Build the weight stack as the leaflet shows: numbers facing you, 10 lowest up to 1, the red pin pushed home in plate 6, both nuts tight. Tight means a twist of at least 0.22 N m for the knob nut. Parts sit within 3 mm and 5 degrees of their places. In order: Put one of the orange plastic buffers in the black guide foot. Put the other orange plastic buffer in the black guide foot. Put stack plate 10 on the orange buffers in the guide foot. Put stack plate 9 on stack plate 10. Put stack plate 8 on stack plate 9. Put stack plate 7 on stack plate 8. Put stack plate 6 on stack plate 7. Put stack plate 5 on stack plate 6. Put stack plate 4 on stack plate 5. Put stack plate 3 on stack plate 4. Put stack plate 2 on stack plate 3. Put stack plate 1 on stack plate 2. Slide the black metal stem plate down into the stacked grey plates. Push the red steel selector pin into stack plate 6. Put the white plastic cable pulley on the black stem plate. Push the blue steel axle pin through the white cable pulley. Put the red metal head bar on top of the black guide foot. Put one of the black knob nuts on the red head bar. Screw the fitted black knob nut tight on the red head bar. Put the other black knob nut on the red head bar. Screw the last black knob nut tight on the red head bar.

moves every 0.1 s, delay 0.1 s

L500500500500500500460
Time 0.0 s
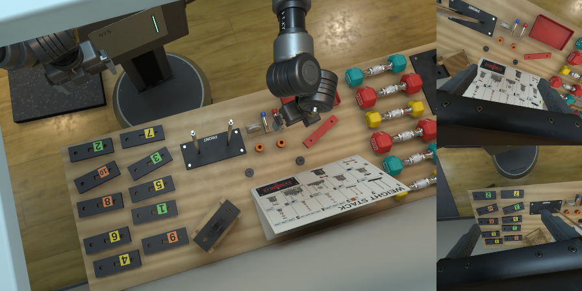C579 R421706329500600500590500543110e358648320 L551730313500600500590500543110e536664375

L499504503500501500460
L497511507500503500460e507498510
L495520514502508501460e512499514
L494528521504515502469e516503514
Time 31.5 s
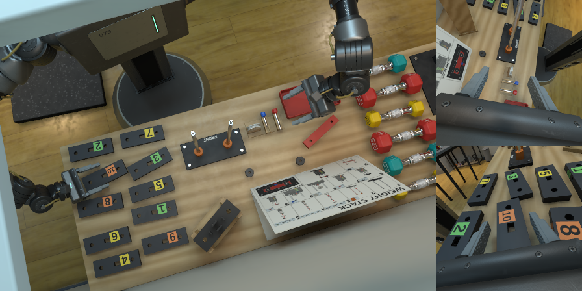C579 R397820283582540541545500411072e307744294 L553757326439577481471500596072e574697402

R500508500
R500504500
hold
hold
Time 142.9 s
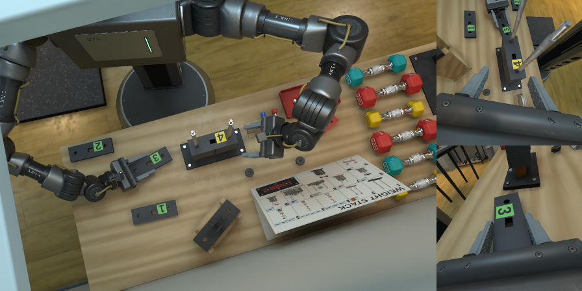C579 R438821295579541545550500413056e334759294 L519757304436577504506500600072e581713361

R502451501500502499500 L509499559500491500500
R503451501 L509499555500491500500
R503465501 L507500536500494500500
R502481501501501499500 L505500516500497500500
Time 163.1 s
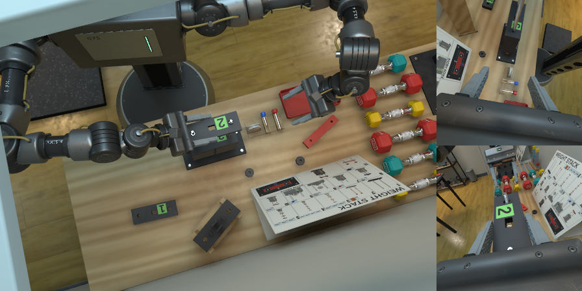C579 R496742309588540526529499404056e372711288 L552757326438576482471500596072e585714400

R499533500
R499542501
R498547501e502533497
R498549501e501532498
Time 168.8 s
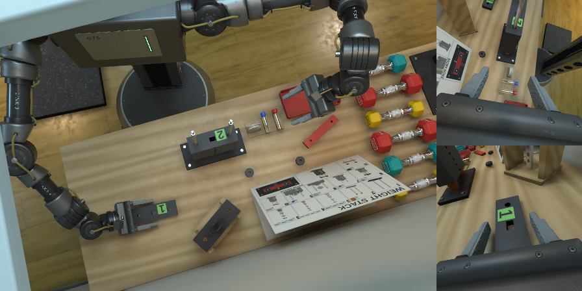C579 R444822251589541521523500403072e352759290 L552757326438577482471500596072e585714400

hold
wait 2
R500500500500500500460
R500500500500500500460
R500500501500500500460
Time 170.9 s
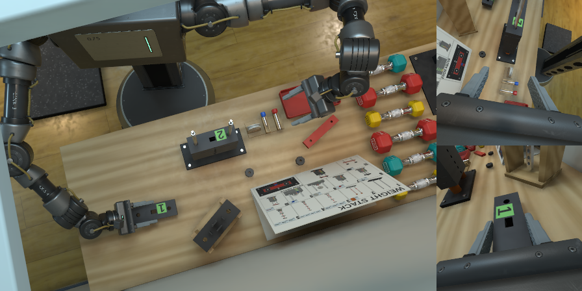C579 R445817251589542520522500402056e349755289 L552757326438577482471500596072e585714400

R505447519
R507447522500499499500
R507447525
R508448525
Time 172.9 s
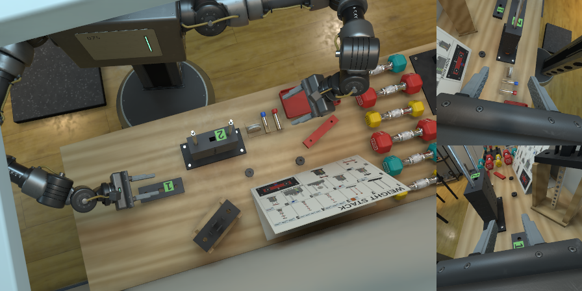C579 R451784272589540523525500403052e335734289 L552757326438577481471500596072e585714400

R496567497
R497560498
R498545498
R499528499
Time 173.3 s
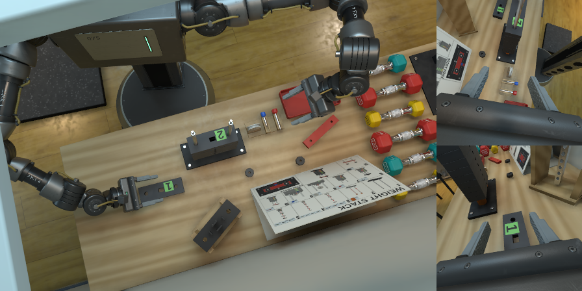C579 R450810271589540523525500403072e340750290 L552757326438577482471500596072e585714400

R499513499
hold
hold
hold
R500505500
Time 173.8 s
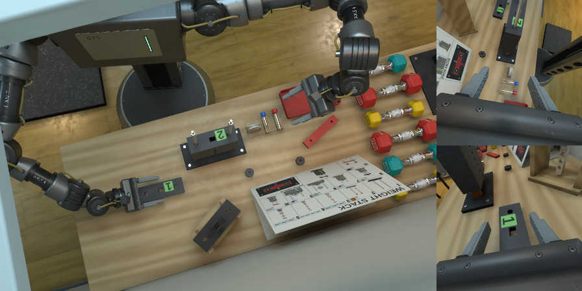C579 R450815271589540523525500403072e342755291 L552757326438577482471500596072e585714400

R500512500
R500516500
R500516500
R500513500
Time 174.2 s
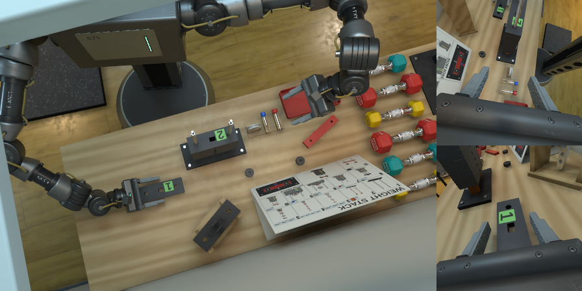C579 R450820270589540523525500403072e343758291 L552757326438577482471500596072e585714400

R500509500
R499504500
hold
hold
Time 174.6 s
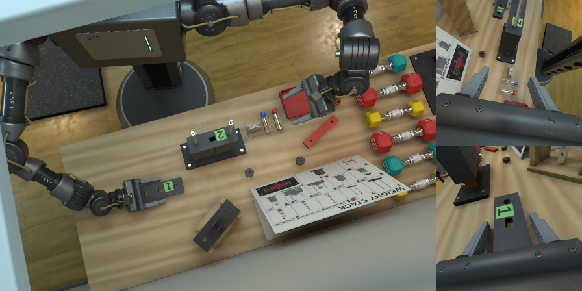C579 R450823271589540523525500403072e344760292 L552757326438577482471500596072e585714400

R500500500500500500460
R500500500500500500460
R500500500500500500460
R500499500500500500460
R500499501500500500490
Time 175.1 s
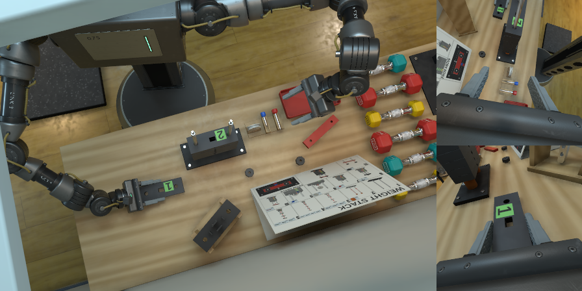C579 R450824270589541523525500403056e344760292 L552757326438577482471500596072e585714400

R500499500500500500490
R500499500500499500490
hold
hold
R500499500500500500500
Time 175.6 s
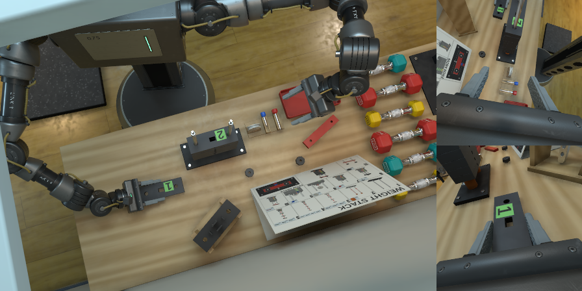C579 R450824270588541523526500403056e344760292 L552757326438577482471500596072e585714400

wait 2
R500494501
R500488501
R500476500
R500466500
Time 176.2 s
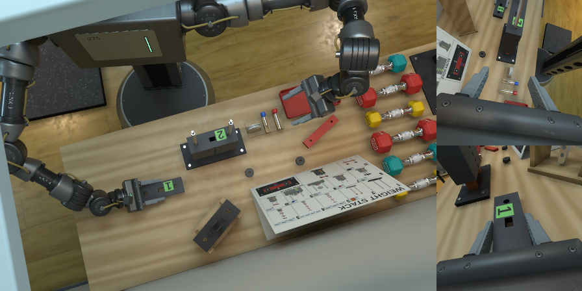C579 R450821271588541523525500403056e344759291 L552757326438577482471500596072e585714400

R499455500
R499448501e489470495
R500443500e490466495
R500441501
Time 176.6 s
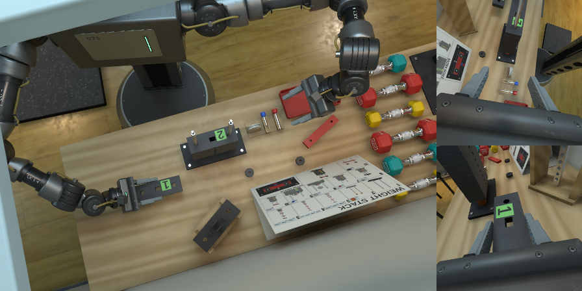C579 R449804270588541523526500403056e339749290 L552757326438577482471500596072e585714400

R500441501500499499500
R499442500
R500441500
R500441501
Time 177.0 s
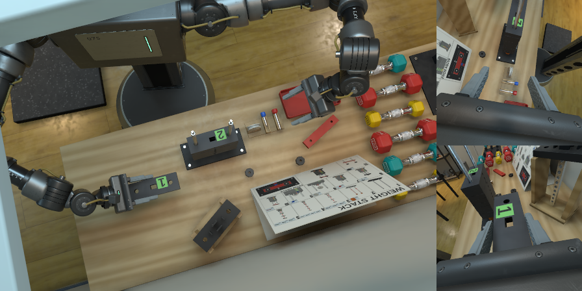C579 R450781270588541524526500404056e336735289 L552757326438577482471500596072e585714400

R502443503
R505445505
R510447510501499498500
R516450514e508474501
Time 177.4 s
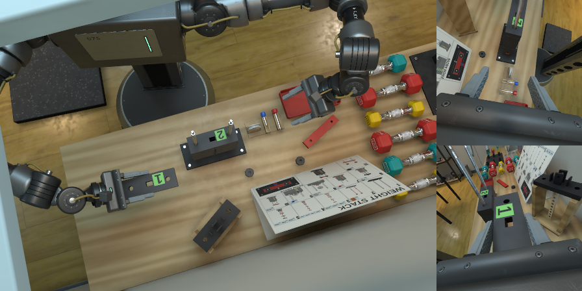C579 R451758272588541524526500404056e334723290 L552757326438577482471500596072e585714400

R522454519500499499500
R526456522
R528458525
R530460526
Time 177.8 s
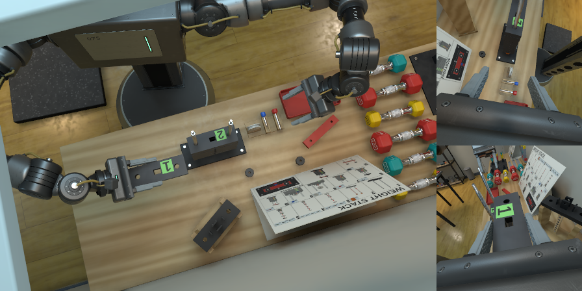C579 R461740279588541525527500404056e338712290 L552757326438577482471500596072e585714400

R532466527
R533473529500499499500
R535482530
R537489532
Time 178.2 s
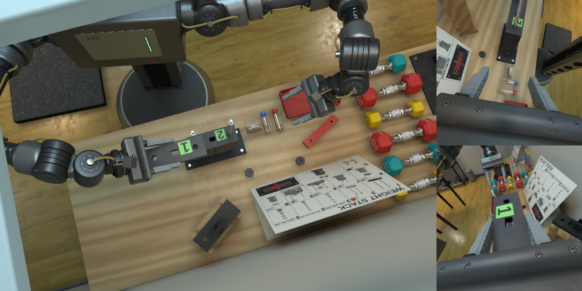C579 R474728291588541526528500404056e349704290 L552757326438577482471500596072e585714400

R537497532
R536503531501499498500
R530505526
R523504521
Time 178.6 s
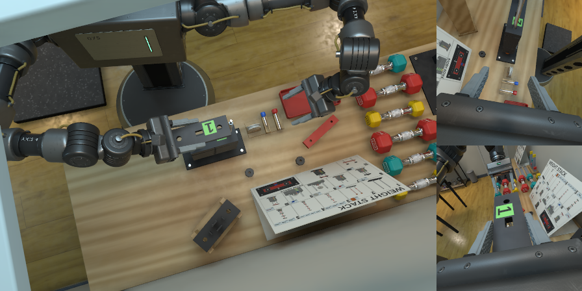C579 R490728304588540527529500404056e363702290 L552757326438577482471500596072e585714400

R515502514
R508501509e510499501
R503499504e504497501
hold
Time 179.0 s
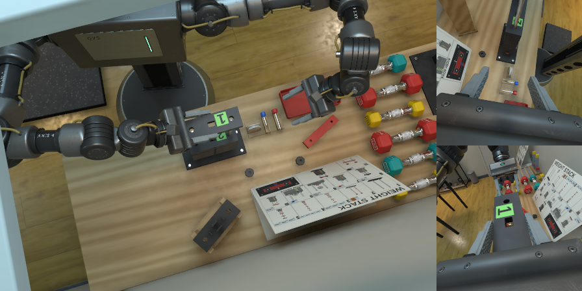C579 R496730309588540527529500404056e371703290 L553757326438576482471500596072e585714400

hold
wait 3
R498496501
hold
hold
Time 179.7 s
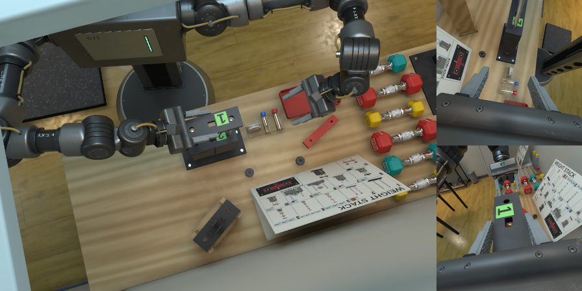C579 R496730309588540527529500404056e371702290 L552757326438576482471500596072e585714400

hold
R499502501
R499506501
R499511501499500500500
R499513500
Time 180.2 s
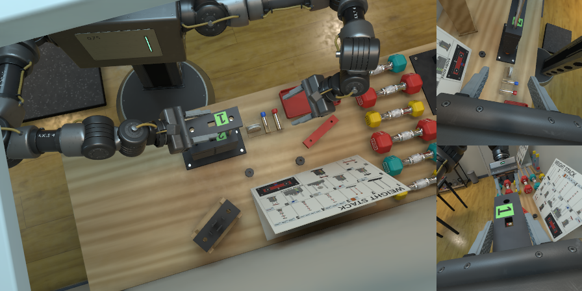C579 R496731309588540527529500404056e371703290 L552757326438576482471500596072e585714400

R499515500
R499514501
R499510501
R498506501
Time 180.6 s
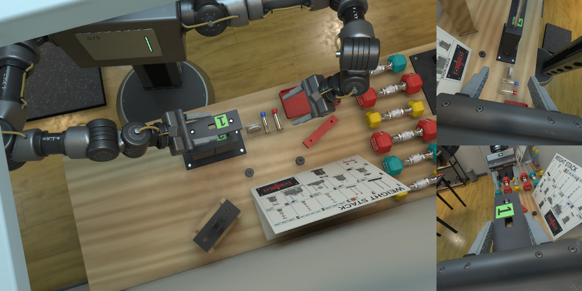C579 R496738309587541526529500404056e372707289 L552757326438576482471500596072e585714400

R498502501
hold
R499498501
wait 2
R499502501
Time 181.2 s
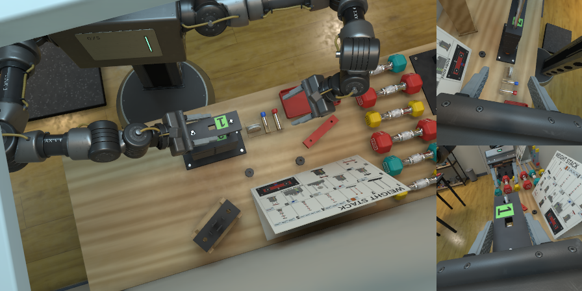C579 R496740309588541526529499404056e372708288 L552757326438576482471500596072e585714400

R499507501
R499516501
R499523501
R498533501
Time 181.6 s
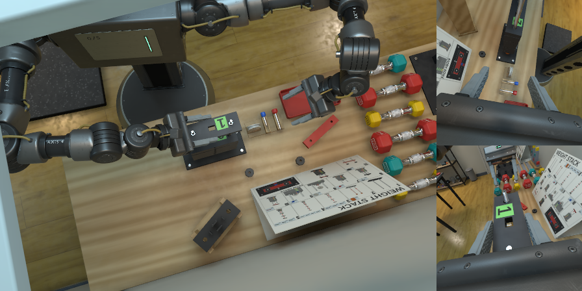C579 R496744309588541526529499404056e372711288 L552757326438576482471500596072e585714400

R498541501
R498546501
R499544501e503531498
R499538501e502527499
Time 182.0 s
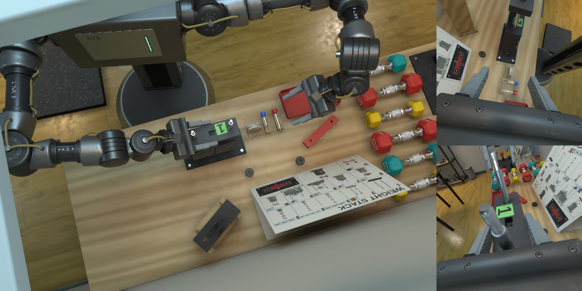C579 R496761309588541526529499404056e373723286 L552757326438577482471500596072e585714400

R499530501e502521499
R498519501
R498511501
R498505501
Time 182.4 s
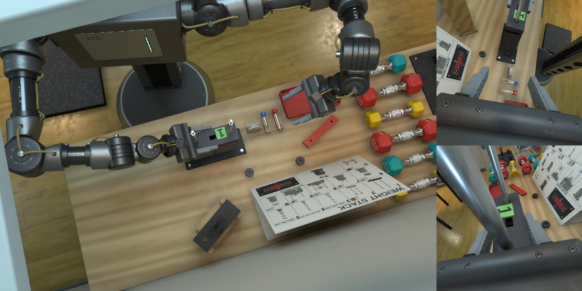C579 R496775309588541526529499404056e374732286 L553757326438576482471500596072e585714400

R499502501
hold
hold
R499498501500500500500
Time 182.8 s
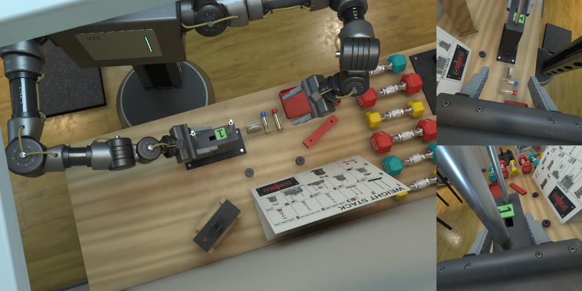C579 R496777309588540526529500404056e373734286 L552757326438577482471500596072e585714400

L499500500
L499501499500499501500
L499503497500498502500
L499505495500497502500e502511498
L498507492501496503500e503515494
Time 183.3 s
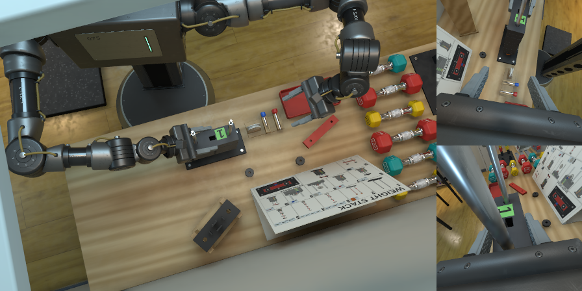C579 R496777309588540526529500404056e373734286 L552758325437575481470499595072e585715400

L497508489501495504500e503517493
L496510486501495505500e502517490
L494511483502495505500e503520486
L492511480502495505500e502519482
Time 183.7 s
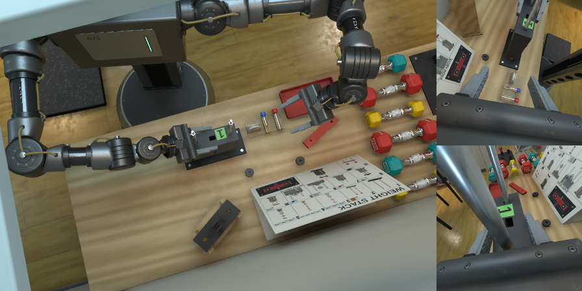C579 R496777309588540526529500404056e373734286 L551762320434572477463496593072e587722398

L489511476502495504500
L486509473503495504500e501519477
L484508471503496504500e499516473
L482505468503496503500e498511470
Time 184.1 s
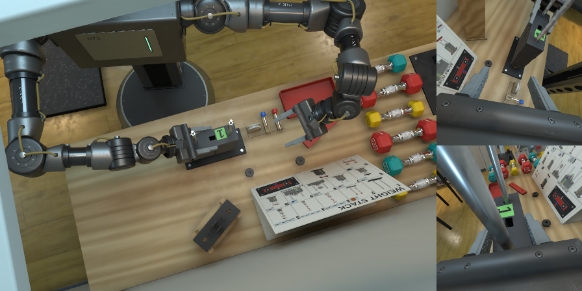C579 R496777309588540526529500404056e373734286 L547766310431568476458489590072e587730389

L480503466504496501500e497505466
L479500466504497499500e494499464
L479497466503497498500e494496464
L479495466503496497500e492492464
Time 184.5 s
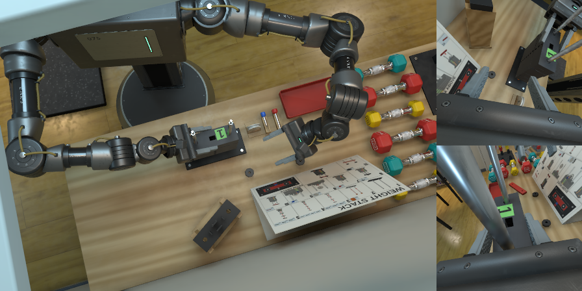C579 R496777309588540526529500404056e373734286 L539767295431569476454484587072e586733375

L480492467503496495500e490486465
L481489468503496494500e489479466
L485486471502495492500e488477470
L487483472501495492500e487472473
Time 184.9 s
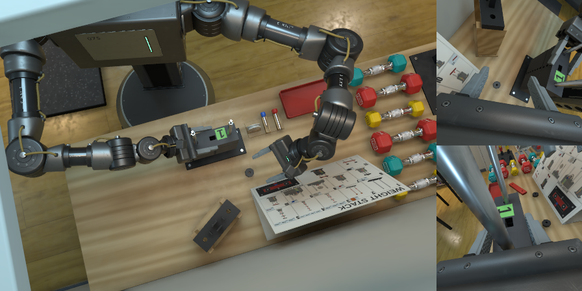C579 R496777309588540526529500404056e374734286 L531764281438574476448483584072e582727360

L491483476500495491500e487473477
L494482478500494491500e488473482
L496481481499494491500e488471486
L498481484499494492500e489473490
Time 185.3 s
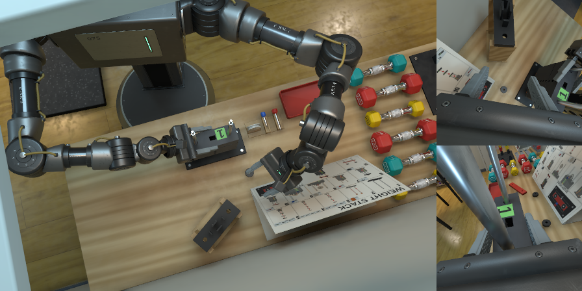C579 R496777309588540526529500404056e374734286 L528757271449582472440489579072e577716350

L500482487499494493500e489474492
L501485489499495493500e491479495
L502487491498496494500e492482496
L502490494499496496500e495488498
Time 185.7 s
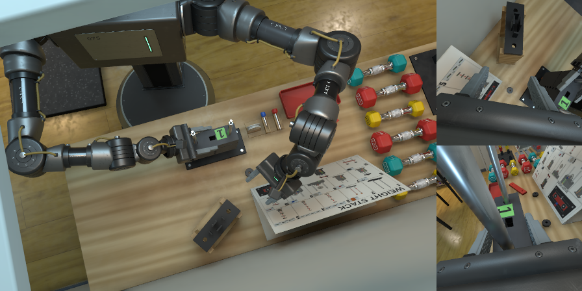C579 R496777309588540526529500404056e374734286 L528751266460586468433497574072e572705346

L501492497499498498500e497492500
L500496500499499499500
hold
hold
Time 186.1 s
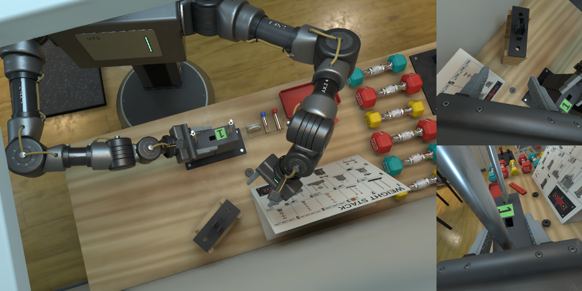C579 R496777309588540526529500404056e374734286 L529748264464587465431500572072e571702346

R499498501500500499516
R499500501500500500500
hold
hold
L500500500500500500476
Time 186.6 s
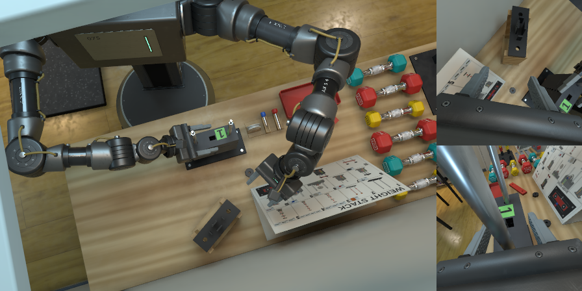C579 R496776309588540526529500404072e374734286 L528748264464587465431500572072e571702346

R500496499 L500495499
R499488499500500501500 L500487499e495487500
R491479498499500503500 L499473500e491473504
R480472496498500505500 L498459501e485462505
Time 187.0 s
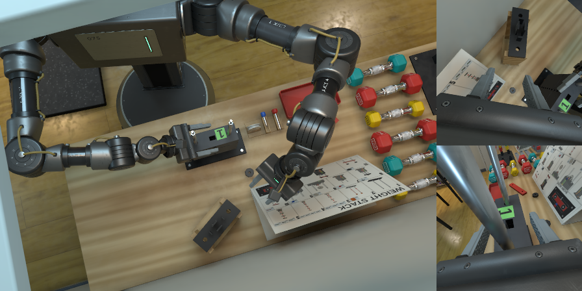C579 R496775309587541526529500404072e373732286 L529746264464587466431500572048e570700346

R465473491497500508500 L495456498502499498500e477457501
R451478486497500512500 L490464494504499496500e469458492
R440484481496500514500 L482487487506498493500e465469479
R434488479496500515500 L475511480509497490500
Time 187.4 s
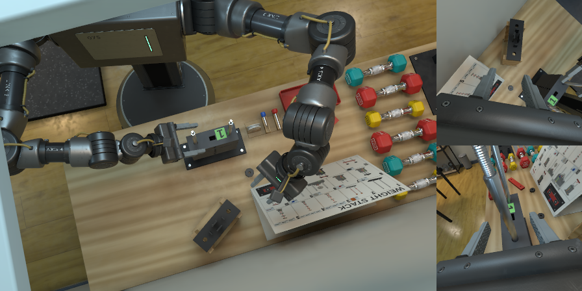C579 R483764306582551524529500404072e363717286 L527731263466588467430500572048e561684346

R432490479496499515500 L470531475512496488500e449487455
R432490479496499515500 L467541473514496487500e439494450
R437491481496500514500 L465545473514496487500e432504447
R446492484497500511500 L465545473513496487500
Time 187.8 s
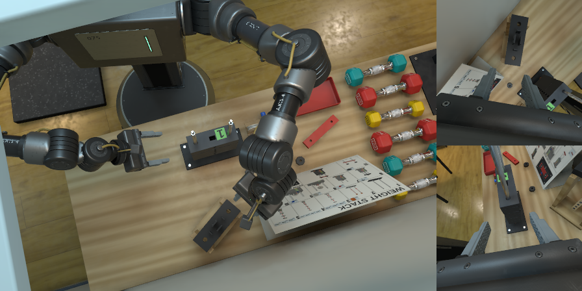C579 R456760297570568521529499404072e345701292 L516740254482596481427499568048e541678329

R460494488498500508500 L468542476511497489500
R475496492 L472537479509497491500
R488498497 L480526484506498494500
L487516490
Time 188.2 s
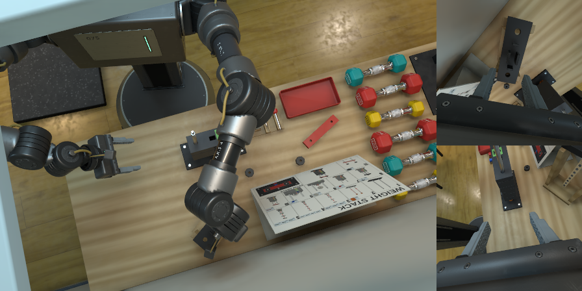C579 R438757292562576518528500404072e334694298 L502757244498600497424500565048e511686309

L495506495
L499502499500500500500
hold
hold
